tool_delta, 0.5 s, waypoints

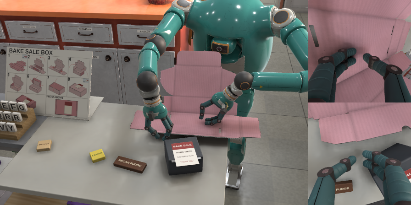R -11 779 945, 17 99 -4, 94 -17 -31, 13, tips 0 -16 146, 12 14 146, -12 14 146. L 176 815 1089, -58 81 11, -79 -59 17, 13, tips 0 15 145, 12 -15 147, -12 -15 147. Base. Camera 1600, -3 55 83, 100 5 0

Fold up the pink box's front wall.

R509503534499501499501t500500500i500500500m500501500 L500490509501499499518t500500500i500483504m500481504 B500500500
